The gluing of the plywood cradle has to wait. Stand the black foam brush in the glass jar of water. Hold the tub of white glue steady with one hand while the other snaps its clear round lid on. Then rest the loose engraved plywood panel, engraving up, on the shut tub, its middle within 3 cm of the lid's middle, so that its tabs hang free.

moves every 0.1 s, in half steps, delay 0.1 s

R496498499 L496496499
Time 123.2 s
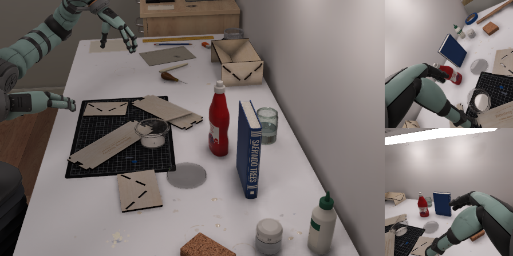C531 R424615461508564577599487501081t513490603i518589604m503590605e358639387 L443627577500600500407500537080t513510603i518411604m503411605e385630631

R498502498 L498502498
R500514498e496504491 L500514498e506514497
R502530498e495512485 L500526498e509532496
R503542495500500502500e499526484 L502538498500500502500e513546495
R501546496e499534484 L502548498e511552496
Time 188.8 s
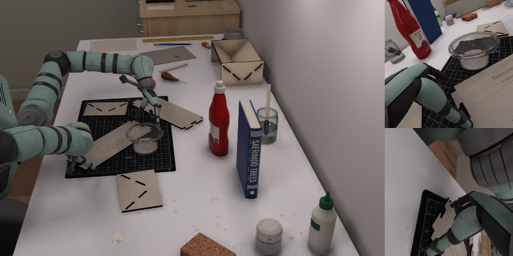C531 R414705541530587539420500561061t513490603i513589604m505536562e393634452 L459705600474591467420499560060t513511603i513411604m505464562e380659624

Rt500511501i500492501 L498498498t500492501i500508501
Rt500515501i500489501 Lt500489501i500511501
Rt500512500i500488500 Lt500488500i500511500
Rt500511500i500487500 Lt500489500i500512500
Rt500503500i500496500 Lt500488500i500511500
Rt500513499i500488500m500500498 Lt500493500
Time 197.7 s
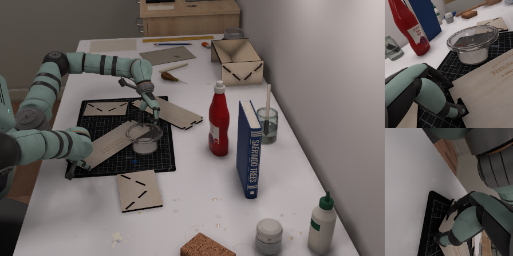C531 R413709541530586540420500559027t512512604i512566605m505537562e395636452 L458709601474591467420499560028t513490605i513433605m505464563e380660624

Rt501505500i501495500 Li500505500
Ri501494500 Li500505500
Lt500495500i500506500
Rt501505500
Ri501494500
Rt501505500i501493500 Lt499495500i500506500
Rt501505500 Lt499494500i500507500
Rt501505500i501493500
Rt501505500i501492500 Lt499494499i500509499
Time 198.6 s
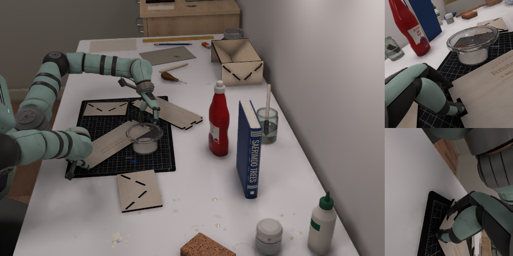C531 R413709541530586541419500559020t511518605i511564606m505536562e395636452 L458709601475591466420500560023t513486605i512435606m505464563e380660624

Rt501506500i501491500 Lt499493499i500509499
Rt502503499i502493499 Li500510499
Rt502506499i502489498m500500499
Rt502507498i502488497m500500497 Lt500501500i501505499
Rt502508498 Lt500496499i501509498m500500499
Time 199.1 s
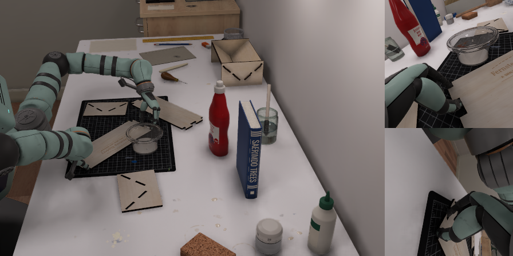C531 R413709541530586541420500559016t511521605i512562606m505536561e395636452 L458708601475591466420501560016t513479604i512437606m505464563e380660624

Rm500500497 Lt500494499i501511498m500500497
Rm500500497
Lm500500497
Lm500500497
Rm500500497 Li501510498
hold
R500500498 L496500501m500500497
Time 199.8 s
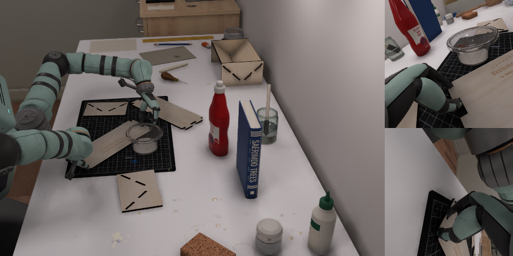C531 R413709541530586540420500560016t512521604i512561605m505537556e395636453 L458709601475591466420500560014t514478604i513439606m505464558e380660624

R500498498 L496496501
R498494498 L498494500
R496492499 L498490500
R494490499 L496488501i501507499m500499499
R494488501m500501499 L494488501t499496499i500504499
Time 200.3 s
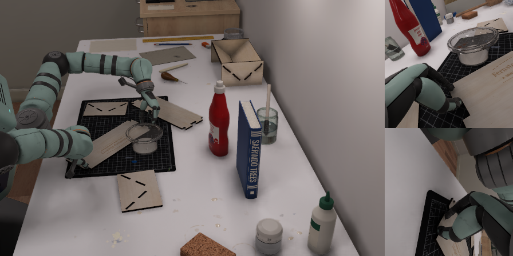C531 R413708541530587540420500560008t512525603i513555604m505536555e394635452 L458708601474591466420499560009t514476604i513446604m505464555e379660624

R493486503 L492484501
R491486504t500501500m500501500 L491484504
Rt500501500 Lt500497499i500503500
Rt499497502i499503502m500499509 Lt499502501i499496502m500501508
Rt500500502i500501502 Lt499499502i499499502
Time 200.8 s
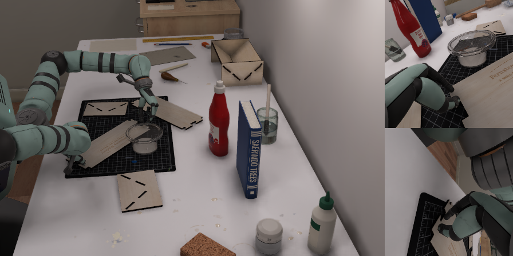C531 R412705542530587540420500559004t513528603i513552604m506537554e393634453 L456705602474591466420500560003t513472603i513449604m505463554e378659624

Rt500501501i500499501 Li500501501
Rt500505500i501495500 Lt500496500i501505500
Rt500506500i500494500 Lt500494500i501506500
Ri500495500 Lt500494500i500505500
Rt500505500i501495500 Lt500495500i500505500
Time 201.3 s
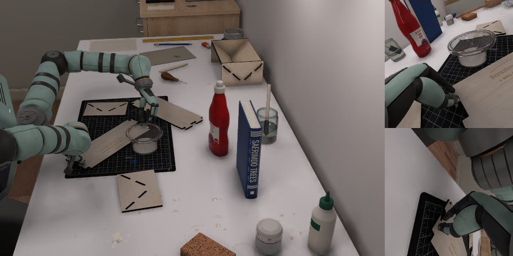C531 R412706542530587540420500559000t513531605i513549606m506536563e393634453 L456705602474591466420499560000t513469605i514452606m505464562e378659624

Rt500505500i501494500 Lt500495500i501506500
R496492499i501495500 L498490498500500498500t501495498i501505498e506486497
R498496498t500503499i500496499 L498496498500500500500t501491497i502509497m500500498e506500501
R498500498t500509497i501491497m500500498 Lt501492498m500500497
Rm500500497 Lt500493499i500504499
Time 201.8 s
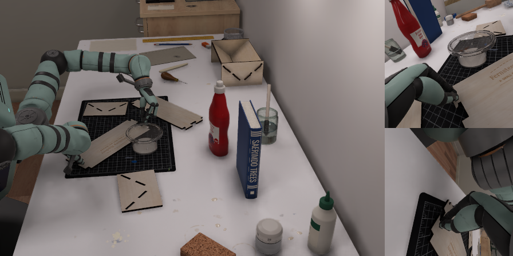C531 R412705542530587540420500559000t513535605i514544606m506536563e393633453 L456705602474591466420500560000t513466605i515458605m505464561e378659624

Rt501509497 Lt500497499i499499500
Rm500500497 Lt500497499m500500501
Rt501505498i501495498m500500497
Rt501504498 Lt500502500i499493502
Ri501496498 Lt500516502i499478503m500500501
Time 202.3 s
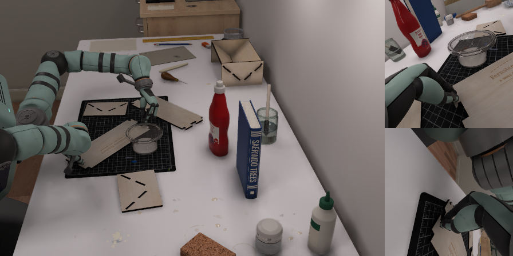C531 R412705542530587540420500559000t512536604i514544606m506536558e393634453 L456705602474591466420499560000t512467605i514458605m505464560e378659624

Ri501496499 Lt499528501i497462500m500500502
Lt501533500i499461498
Lt501531497i500473497
Rt500504499 Lt501521496
Li500492498
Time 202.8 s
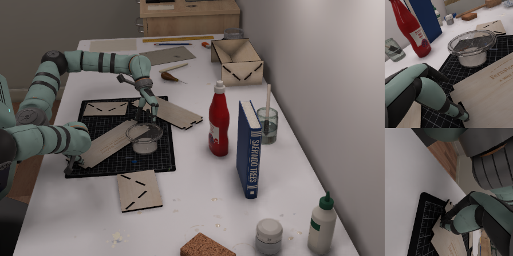C531 R412706542530587540420500559000t513536604i514545606m506536557e393634453 L457705602474591466420499560050t513503605i512417606m505464562e378659624

hold
Li500497499
Rt500503499i500498499
Rt500495501i499508502m500500501
Rt500479502i498525502m500500502
Rt498464501i499537499m500500504
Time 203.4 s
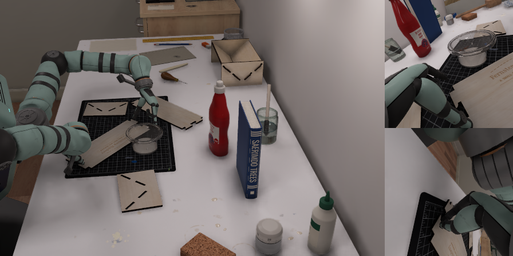C531 R412706542530587540420500559000t512534605i514548607m506536558e393634453 L457705602474591466420499560060t513511603i513411604m505464562e378659624

Rt500460498i500535496m500500504
Rt501470497
Rt501483497i500515496
hold
hold
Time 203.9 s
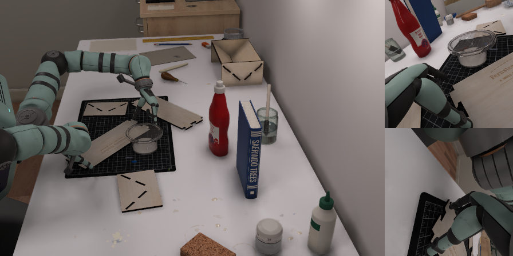C531 R412706542530587540420500559058t513491604i513585605m506536562e393634453 L457705602474591466420499560060t513511603i513411604m505464562e378659624

hold
Ri500502499
hold
hold
hold
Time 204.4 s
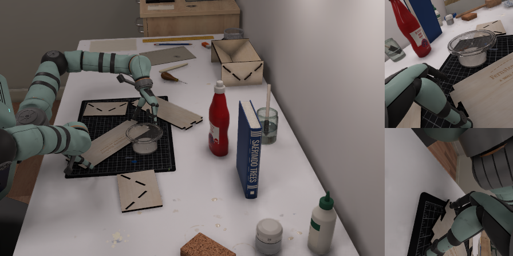C531 R412706542530587540420500559060t512489603i513586605m506536562e393634453 L457705602474591466420499560060t513511603i513411604m505464562e378659624

hold
hold
hold
hold
hold
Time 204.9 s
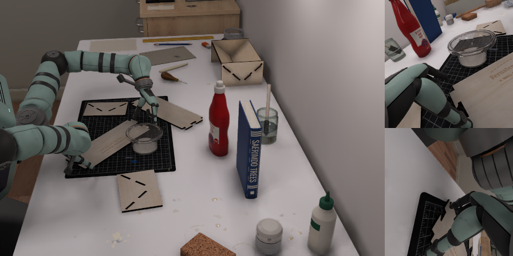C531 R412706542530587540420500559059t512489603i513585605m506536562e393634453 L457705602474591466420499560060t513511603i513411604m505464562e378659624

hold
hold
hold
hold
hold
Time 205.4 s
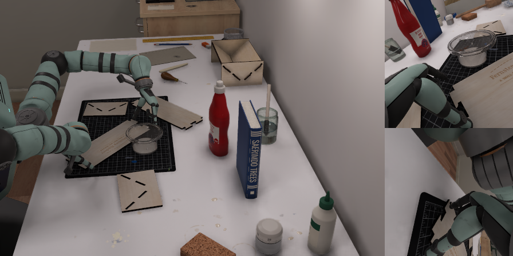C531 R412706542530587540420500559059t512489603i513585605m506536562e393634453 L457705602474591466420499560060t513511603i513411604m505464562e378659624

hold
hold
hold
hold
hold
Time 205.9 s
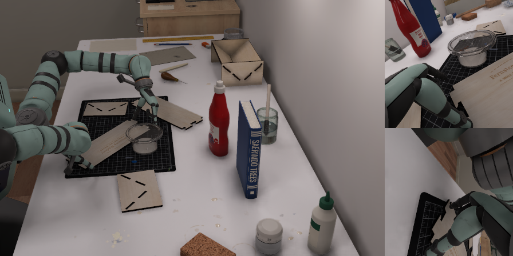C531 R412706542530587540420500559059t512489603i513585605m506536562e393634453 L457705602474591466420499560060t513511603i513411604m505464562e378659624

hold
R498496498 L496494499
R496484499500500498500e500496500 L496482501500500498500e508456490
R494466501e496480501 L494464501e513412483
R492450499500500498500e494468501 L494448499500500498500e516398485
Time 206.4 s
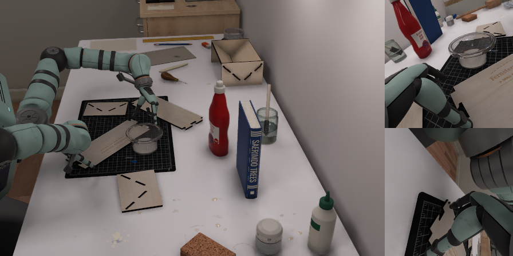C531 R412703542530587540420501559059t512489603i513585605m506536562e393633453 L457703602475591466420500560060t513511603i513411604m505464562e378655623

R492444499e492464499 L494442499e518402487
R496450501e494468501 L496450501e519418490
R500456500e496472501 L500456498e517432495
R502460498e496474501 L502460498e516440497
R502460498e496474501 L500462498e516444497
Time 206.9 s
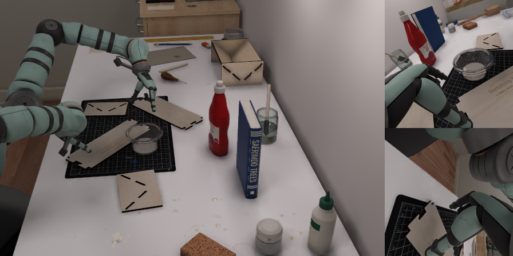C531 R411690543531586540420501559059t512489603i513585605m506536562e390622453 L456689602475591466420501560060t513511603i513411604m505464562e381630620

R500464498e498478500 L500466498e518448497
R499474496500500502500e500486500 L500476498502500502500e520454498
R499490496e506502499 Le520472496
R500500498e506510499
Re502506502 L500500498
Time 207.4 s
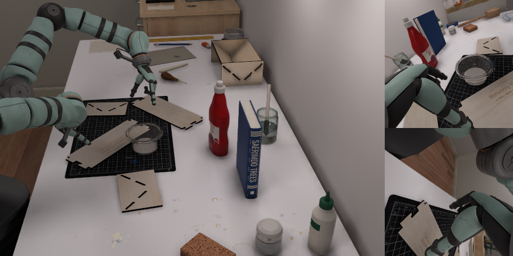C531 R412684542530587540419500559059t512489603i513585605m506536562e389617452 L456684602474591467420499560060t513511603i513411604m505464562e384617619

L500494498
hold
hold
L496494499
hold
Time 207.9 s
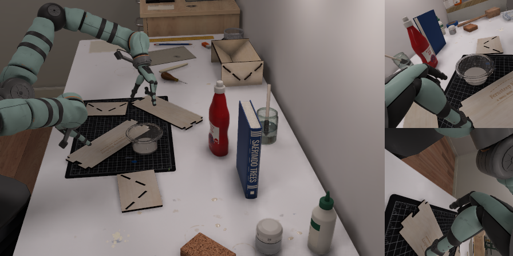C531 R412684542530587540420500559059t512489603i513585605m506536562e390618452 L456684602474591467420499560060t513511603i513411604m505464562e384617618

hold
hold
hold
hold
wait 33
Re509518492
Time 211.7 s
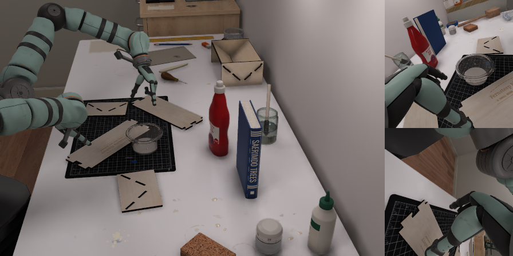C531 R412684542530587540420500559059t512489603i513585605m506536562e389618452 L457684602474591467420499560060t513511603i513411604m505464562e384617618

Re519540480
Re522552478 Le504504501
Re520556478
R496498499e521566480
R496496501e520572486
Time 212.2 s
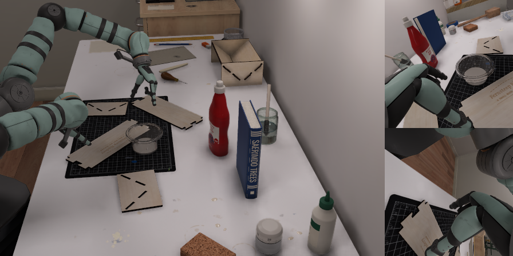C531 R412684542530587540420500559059t512489603i513585605m506536562e393627447 L456684602474591467420499560060t513511603i513411604m505464562e384617618

Rt501506501i500499500e514568489 Lt500494501i500502500
R498500498t501510499i500494497 L494500501t500490499i500507501
R498502498500500500500t500514495i500489491e505524503 L494502501502500498500t500487495i500511496
R498508500498500502500t500514488i500491489e503518507 L490508502504500497500t500486488i500514489
R498514500494500503500t500512488i500491488e503512514 L487514505505498495500t500489488i500513487
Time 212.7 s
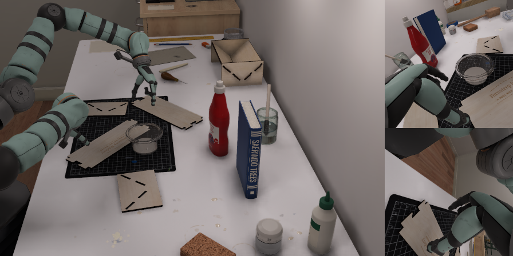C531 R412685542530587540420500559045t513499603i513577604m506536562e397640444 L456684602475591467420500560047t513501603i513418604m505464562e384616618

R500522500493500503500t500506496i500499499e501508518 L483520507509498492500t500493493i500508493
R500526502491500506500i500496499m500500499 L481526508513500492500t500497498i500502500m500500499
R498530502491500508500t500500498i500498497m500500501 L479530510515500491500t500500498i500501498m500499500
R500536502489500508500t500501496 L478534510514500489500t500501500i500499499
R500538502487500508500i500498497 L476534511514500489500t500498500i501502498m500500499
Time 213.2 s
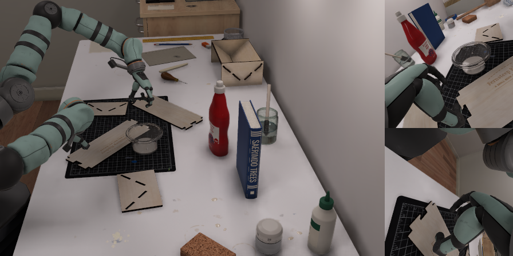C531 R412692543525591534420500559030t513510594i513569594m506536562e397643449 L453692605481595475419500559030t513490592i513431594m505464562e381614618

R500536502487500508500i500500499 L476534511514500489500t500498499i500501499m500500501
R500534502489500506500t500504499i501497499m500500498 L478532510512500490500t500499500i500501500m500501500
R498532502491500506500t500501500i500499500m499500500 L479530510513500492500t500502499i500501499m500500501
R498524500493500505500 L481526508511500492500t500500499
R500518500494500503500m500500501 L485520507509500494500t500499499
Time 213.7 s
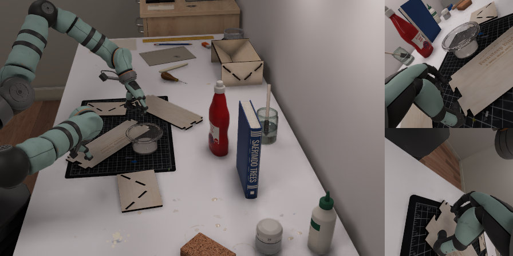C531 R413703543517596524419500559026t513513590i514566591m505536562e397648456 L447702608491599488419500559028t513489591i513433592m505464562e377614619

R500512500496500503500 L489512504507500495500
R498506500496500503500 L492506501
Re499510506 L494502499
R498498498
hold
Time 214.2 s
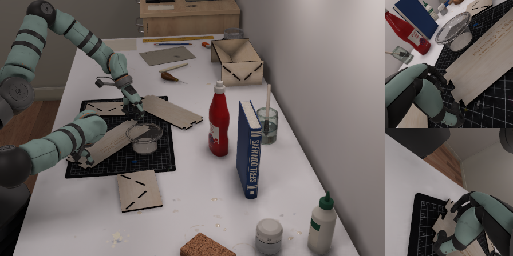C531 R413706543514597520419500559027t513512591i513566591m505536563e397650459 L445707610495600492419501559027t513488591i513433591m505463563e376614619

hold
R498506498 L498506502t500499500i500501500
R497516496 L499514504t500498500i500502500m500500499
R497518496 L500516502502498500500t500496499i500504499m500500497
R498514498 L498514500t500499500i500501500m499500500
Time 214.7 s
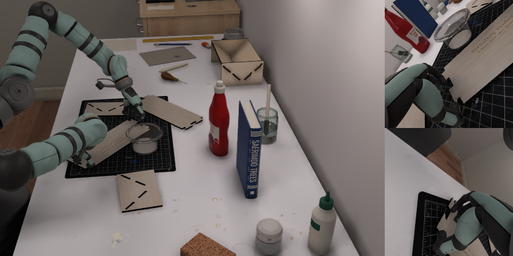C531 R413709543514597520419500559027t513512591i513566591m505536563e397652459 L445709611495600492419500559025t513487590i513435591m505463562e377616620

R498512498 L498512498500500500500m500500501
R498510498 L498508498
hold
hold
L498498498
Ri500501501
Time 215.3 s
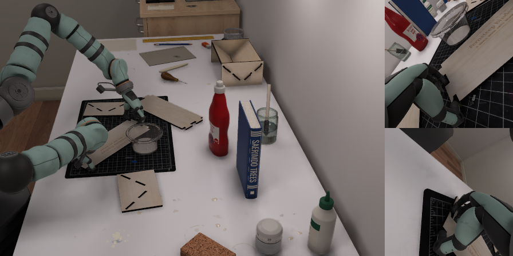C531 R413712543514597520419500559027t513512591i513566591m505536563e397654459 L445712611495600493419500558024t513486590i513435591m505463562e379617621

hold
hold
R498500498 L498498500
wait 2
Rt500503500i500498501 L498500498t500498500i500502500
Rt500505500i500495500 Lt501496500i501505500
hold
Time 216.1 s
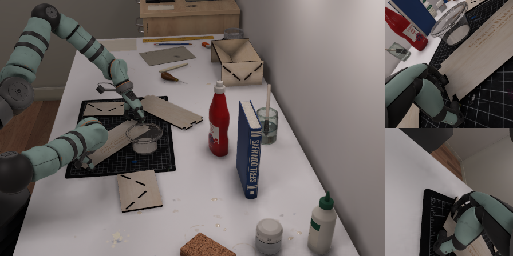C531 R413712543514597520419499559026t513513591i513566591m505536563e397654459 L445712611495600493419500558024t513486590i513435591m505463562e379618621

Ri501495500 Li501505500
Ri501495500 Li500499500
Rt501501500 Lt500502500i500501500
Rt500496500i501495501 L498498498t500499500i500503500m500500499
Rt500498500i500500501 Lt500497500i501505499m500500497
Rt500501500i500498500m500500499 Lt500496499i501506498
Rt500506499i500495499m500500497 Lt500495499i501507498m500500497
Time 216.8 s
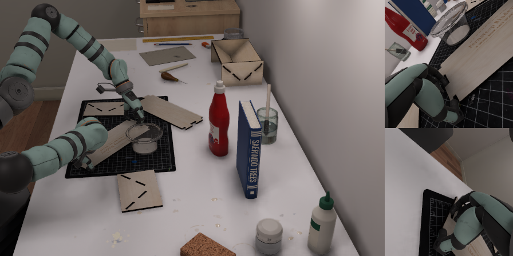C531 R413712543514597520419499559022t513515591i514561591m505536563e397654459 L445712611495600493419500559019t514483590i514440591m505463561e379618621

Rt501507498i501494498 Lt500494499m500500497
Rm500500497
Rt501506499i501494499m500500497 Lm500500497
Ri501494499
Rm500500497
Rt500505499 Lm500500498
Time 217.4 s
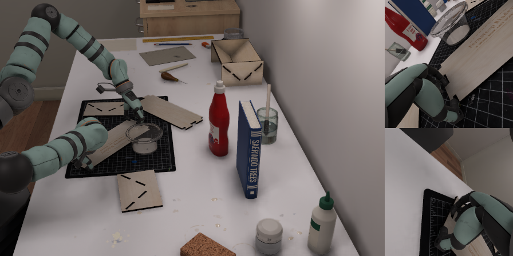C531 R413712543514597520419500559018t514518590i514559591m505536558e397654459 L445712611495600493419500559018t514483591i514440591m506463556e379618621

hold
Rm500500498
R498498498 L500496500m500499498
R498496498 L500494500
R498492498i501493498m500501498 L498490498
R496488499 L496486499
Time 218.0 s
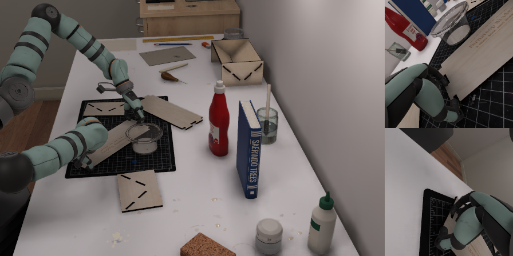C531 R414712543514597520419500559017t514518591i514559591m505537554e397654459 L446712611495600493419500559018t514483591i514441591m506462553e379618621

R494484499 L496482499
R494482499 L496482501
R494482499 L494482501
R494484501 L494484503
R496488501 L496488503
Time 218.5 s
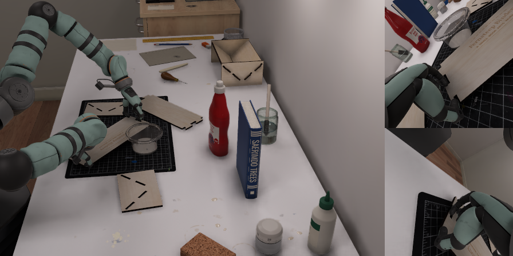C531 R413708543514597520419500559018t514518591i514559591m505537553e397652459 L445708611495600493419500559018t514483591i514441591m506462553e377615620

hold
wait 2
L498496498
Re500510500
Re500522498
R494492499 L496492501
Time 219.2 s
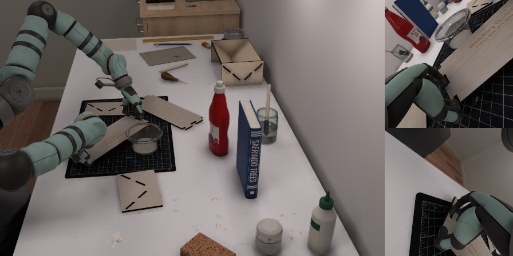C531 R413708544514597520419500559018t514518591i514559591m505537553e397652459 L445708611495600493419500558018t514483591i514441591m506462553e376615619

R492484501 L494484501
R490472502 L491472504
R489460504 L489458506
R490450502 L493448503
R496444499 L500444500
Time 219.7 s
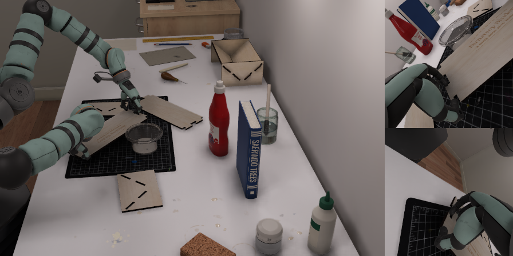C531 R411701545514597520419500559018t514518591i514559591m505537553e397650458 L443701612495600493419500558018t514483591i514441591m506462553e374612618

R509454496500506500500 L524454489500506500500e510498498
R523474494500514500500 L555472480500514500500
R533490494500518500500 L578488473500520500500
R538496495500520500500 L586496470500522500500
R538498497500522498500 L586496468500520498500
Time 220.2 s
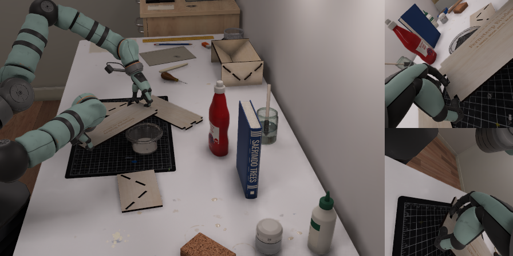C531 R417693544516597518426500568018t514518591i514559591m505537553e396645458 L457694607493600493426500568018t514483591i514441591m506462553e379612617

R536496497500522498500 L583494466500520498500
R536496495502522500500 L583494464500520498500
R538498497502520500500 L581496465500520498500
R532500498500516498500 L567498469502516498500
R524500500500512498500e498516509 L549500477502512498500
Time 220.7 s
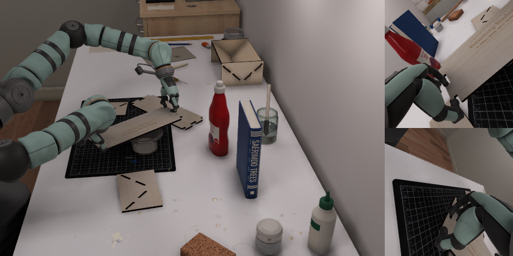C531 R429693543519597515441499581018t514518591i514559592m505537553e396646459 L480694598492600494441500581018t515483591i514441591m506462553e399632620

R512504498500508498500 L528502485502508498500
R504508497500504500500 L513504492500504498500
R498508498500502500500 L502504498500502498500
R496508499 L498506500
R496506499 L496504501
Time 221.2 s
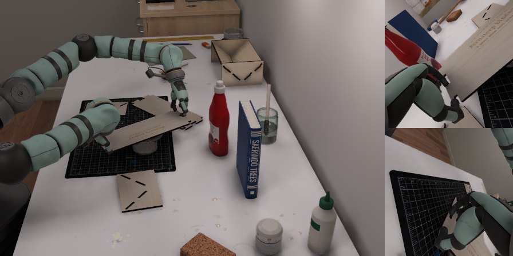C531 R432695543520597513446500584018t514518591i514559592m505537553e396648460 L486696595492600495445500584018t515483591i514441591m506462553e406643619

hold
hold
R496498499i501495498 L498496500i501506499
Rt500502499i500497499 L498494500t499497499i500503499
Rt500499500i500501500e499492504 Lt500501500i499500500
R495496497 L496494499i500499500
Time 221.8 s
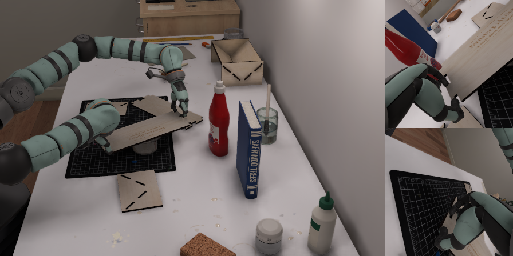C531 R432696544520597513446499584018t514518591i514559591m505537553e396649460 L487696595493600495445500584018t515482591i514441592m506462553e407643619

Rt500497500i500502500 Lt500502500i500498500
R498496498t500497500i500503500 L496494499t499503500i500497500
R498496498t499495500i499504500 L496492499t499504500i499495500m500500501
R496492499i499505500m500499504 L496492499m500501504
R493488497t500498500m500499506 L498490500m500500505
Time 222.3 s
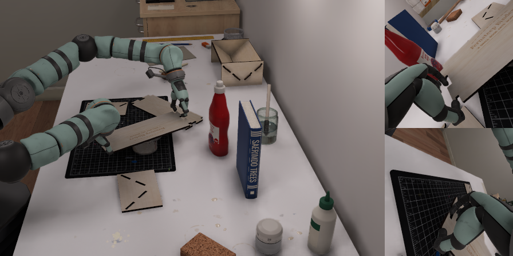C531 R432696543520597513446500584023t513515591i514562591m505537553e396647460 L487695595493600495445500584024t514486591i514437592m506462553e407643619

R491486494m500499506 L500486502t499500500m500500505
R488484492m500500505 L501482504m500500505
R486480490m500500504 L499480506m500501504
R480474481 L496472511m500501503
R472466471 L491462518
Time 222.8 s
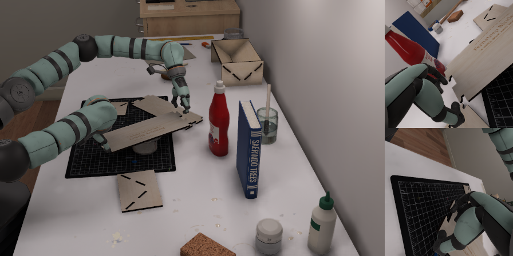C531 R430692542520597513446500584026t513512591i513566591m505536561e397644457 L488692596493600495445500584026t513487591i513435592m506463560e407643619

R467460463 L486454523m500500501
R466460461 L484452525
R472468471 L487462519
R482478481 L490476512
L495488505
